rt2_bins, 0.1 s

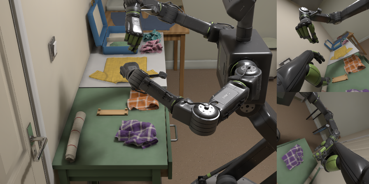R 494 7 1186, 29 11 -95, -35 94 0, 0, tips 15 50 118, 27 48 125, 5 39 120, -10 41 61, -21 40 55. L 495 85 1081, 16 -55 -82, -22 79 -57, 56, tips 15 -11 124, 24 -82 125, 6 -82 125, -10 -41 66, -22 -39 60. Base. Camera 398 1498 1828, 4 -87 -50, -100 -3 -3

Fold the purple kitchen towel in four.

0 128 128 128 128 128 128 254 128 128 128 128 128 128 128 128 128 128 128 128 128 128 128 127 133 133 127 130 129 107 128 128 128 128 128 128 128 128 128 128 128 128 128 128 128 128 128 128
